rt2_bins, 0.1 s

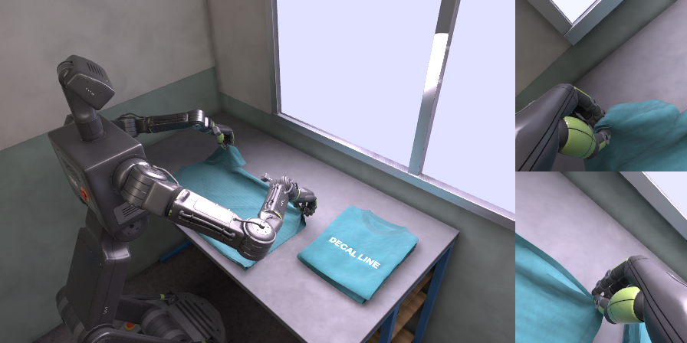R 553 -303 60, 3 0 -100, 100 0 3, 0, tips 17 50 121, 22 60 127, 3 54 126, -13 48 122, -28 51 109. L 595 182 111, 6 0 -100, -100 1 -6, 2, tips 15 -41 122, 21 -58 125, 4 -59 124, -12 -56 122, -27 -57 110. Base. Camera -240 -1030 1061, 51 62 -60, 73 -68 -7

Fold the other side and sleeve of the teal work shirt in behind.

0 126 128 129 128 127 128 255 128 128 128 128 128 128 128 128 128 128 128 128 128 128 128 122 128 131 129 127 128 255 128 128 128 128 128 128 128 128 128 128 128 128 128 128 128 128 128 128
